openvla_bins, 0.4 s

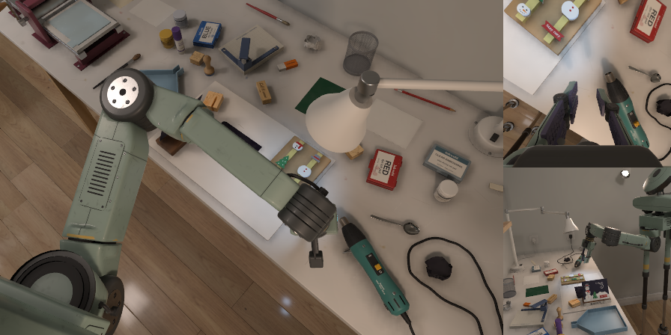R 145 126 816, 24 23 94, 97 -8 -23, 33. Base. Camera 1635, -4 -47 -88

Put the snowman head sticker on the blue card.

86 86 166 135 138 192 69 128 128 128
